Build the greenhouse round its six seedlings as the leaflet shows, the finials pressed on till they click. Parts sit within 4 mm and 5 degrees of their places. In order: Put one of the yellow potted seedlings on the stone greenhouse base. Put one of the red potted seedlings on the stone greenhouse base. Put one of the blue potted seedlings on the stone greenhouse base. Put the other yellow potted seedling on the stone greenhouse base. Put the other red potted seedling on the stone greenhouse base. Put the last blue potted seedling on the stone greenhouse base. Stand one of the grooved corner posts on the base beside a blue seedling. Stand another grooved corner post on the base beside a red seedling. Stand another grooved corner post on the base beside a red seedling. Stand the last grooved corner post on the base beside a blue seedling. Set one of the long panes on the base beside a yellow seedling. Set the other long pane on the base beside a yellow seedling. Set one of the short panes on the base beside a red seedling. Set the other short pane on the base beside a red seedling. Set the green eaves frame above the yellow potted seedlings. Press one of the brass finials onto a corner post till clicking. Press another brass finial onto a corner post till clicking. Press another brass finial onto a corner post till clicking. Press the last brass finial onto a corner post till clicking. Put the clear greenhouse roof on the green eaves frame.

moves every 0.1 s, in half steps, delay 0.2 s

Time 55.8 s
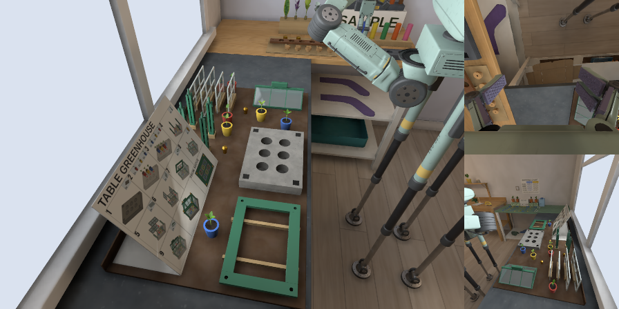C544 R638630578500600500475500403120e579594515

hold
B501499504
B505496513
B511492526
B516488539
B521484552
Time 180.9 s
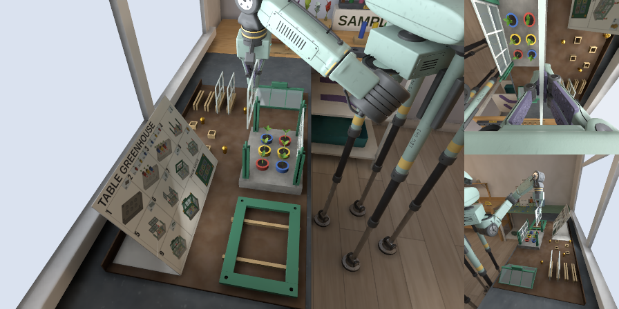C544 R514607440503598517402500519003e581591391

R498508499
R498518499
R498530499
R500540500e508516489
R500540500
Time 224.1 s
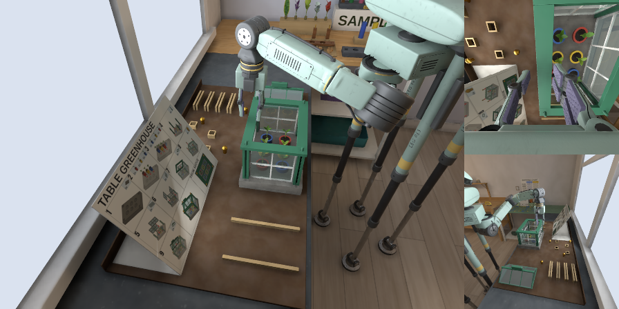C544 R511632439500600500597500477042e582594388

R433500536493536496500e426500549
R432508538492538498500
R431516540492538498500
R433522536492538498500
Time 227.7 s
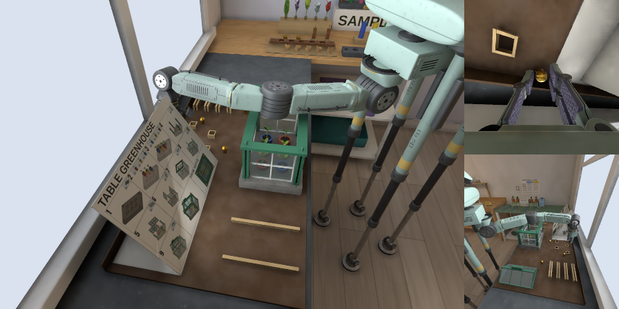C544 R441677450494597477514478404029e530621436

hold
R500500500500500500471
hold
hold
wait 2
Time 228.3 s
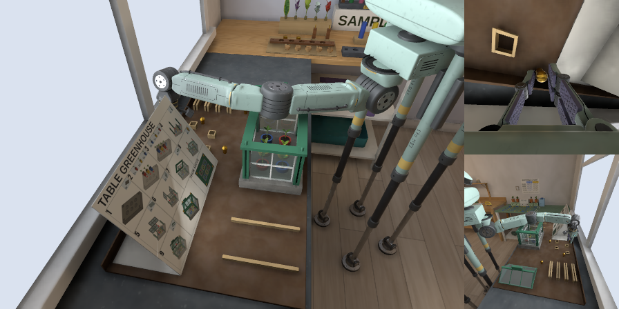C544 R440677450494597477514478404021e530622436

hold
R503494504e503486499
R504484509e502484501
R509468514e502480501
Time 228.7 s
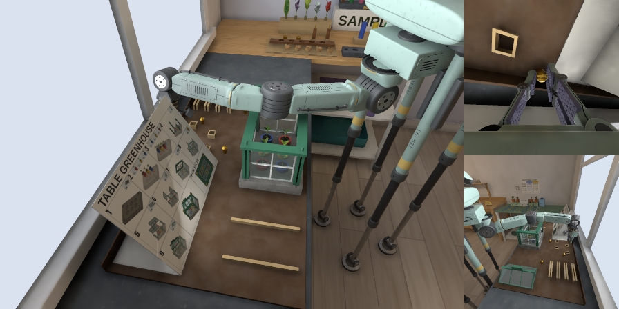C544 R440677450494597477514478404019e530622436

R513456518
R522438519
R535422515500496500500
R554420509500494500500
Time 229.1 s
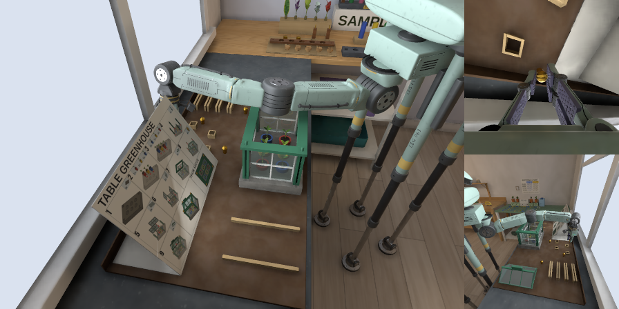C544 R442671453494597477514478404019e531617436

R576428507501494498500e537448445
R593438505501492498500e547448434
R602446500499492497500e549458434
R604452492500492496500e553464435
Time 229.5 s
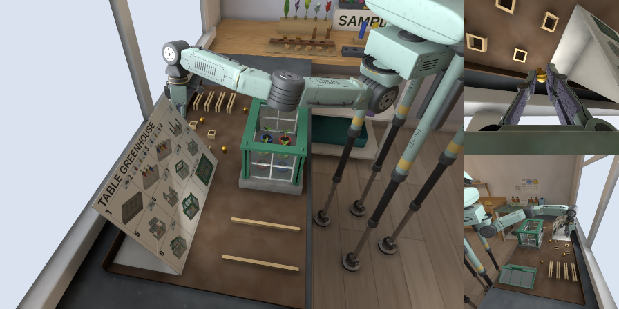C544 R451657455493597476517478404019e537608428

R603456481502490496500e557466437
R598454469502490496500e565466438
R596454456502490496500
R588454445500490496500
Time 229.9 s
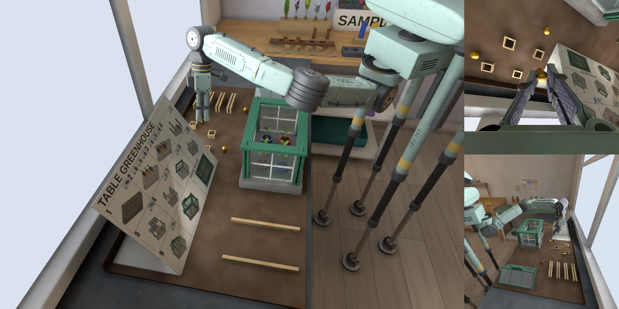C544 R474645453495597476523478405019e548599413

R581456434499490497500
R570456424501492498500e577480450
R562456415501492498500e577482455
R553458406499490497500e571488461
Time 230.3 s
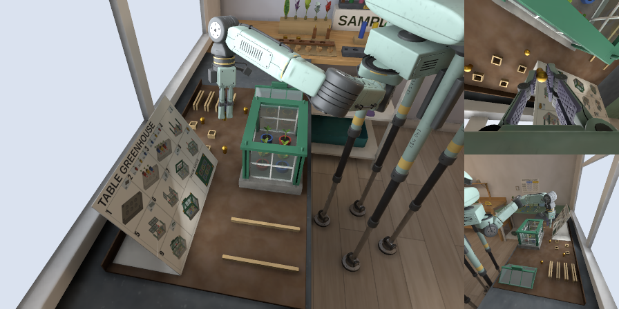C544 R493635442497597476529478407019e563594401

R544462401499490497500e566492465
R533472404501490498500e558498472
R525486416500492500500e546504477
R517504439498494499500e532508483
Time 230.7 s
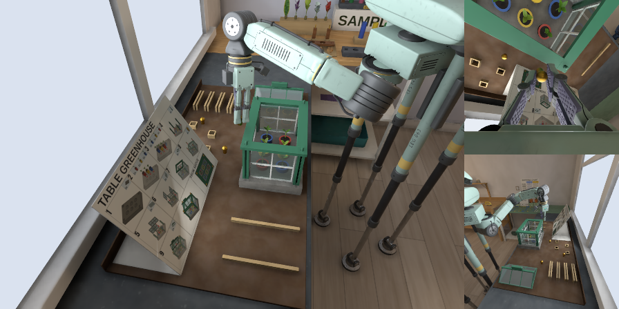C544 R504627423499597476535478409019e579591392

R508514464
R503514486
R500508496
hold
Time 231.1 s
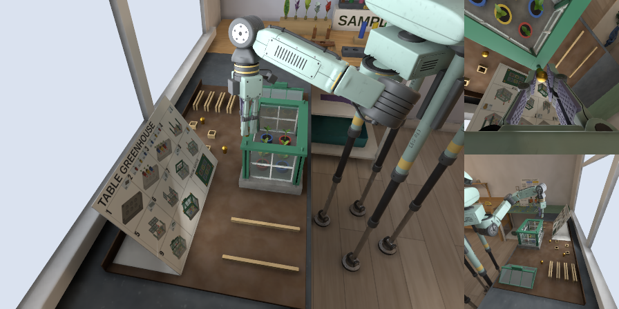C544 R508626410500597476539478411019e586593388

hold
hold
R500506500
R498510499
R498514499
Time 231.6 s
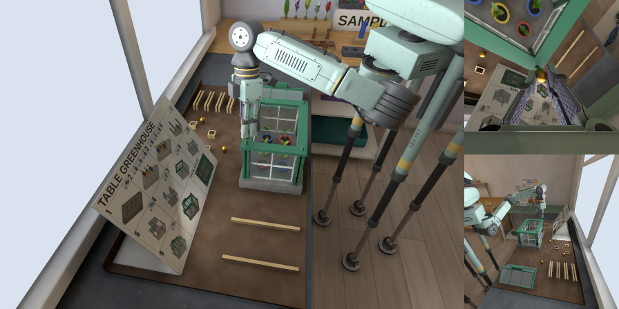C544 R508627409500597476539478411019e586593387

R497514501
R497512501
R500512500
R500512500
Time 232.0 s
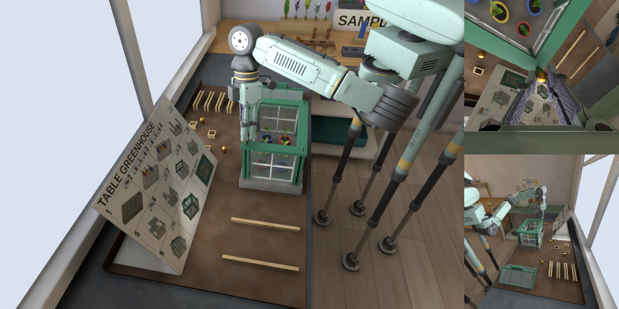C544 R508630409501597476539477411019e586594387

R500510500
R500506500
hold
hold
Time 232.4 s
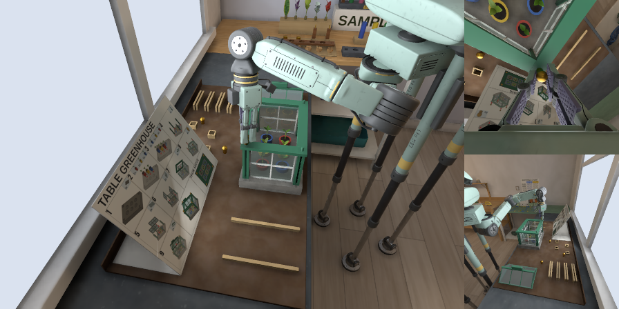C544 R508632409500597476539478411019e586596386

hold
R500504500
R500510500
R500514500
R500516500
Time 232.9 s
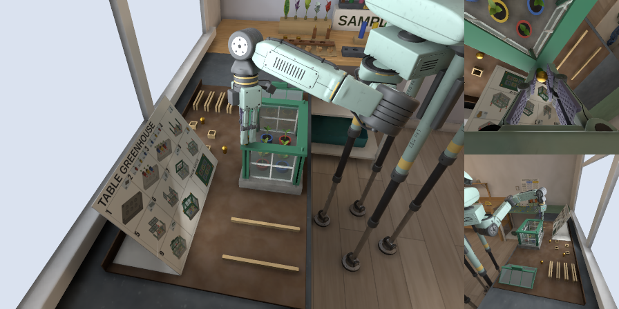C544 R508633409500597476539478411019e586596386

R498518499
hold
R499512497
R499508497
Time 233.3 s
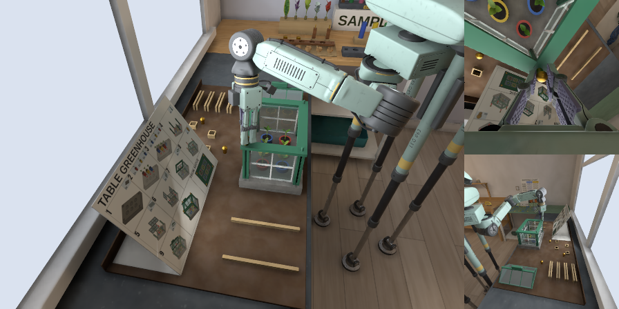C544 R508633409500597475539477411019e586596386

R499504497
R500498500
R500496500
R500492500
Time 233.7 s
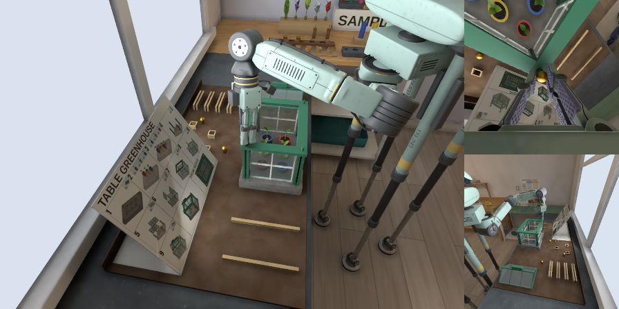C544 R508633409500597476539477411019e586597386

hold
hold
hold
R500500500
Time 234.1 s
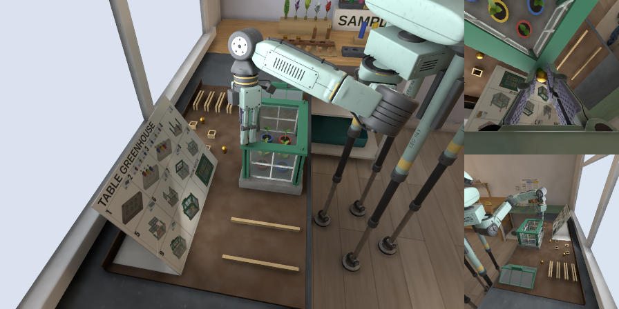C544 R508632409500597476539478411019e586596386

R500502500
R500506500
R500506500
hold
hold
